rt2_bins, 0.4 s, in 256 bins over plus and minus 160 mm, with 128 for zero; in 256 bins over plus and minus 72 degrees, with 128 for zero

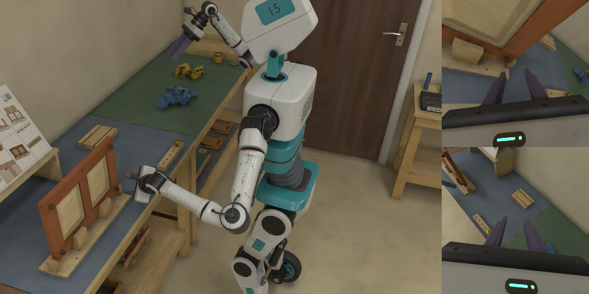R 596 -186 406, 47 48 -74, 72 -70 1, 44. L 500 358 93, 72 -39 -58, 14 -73 67, 48. Base. Camera -330 1467 1194, 32 -77 -56, -92 -40 2

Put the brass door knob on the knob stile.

0 128 85 148 128 128 128 168 134 52 121 113 146 118 160 128 128 128
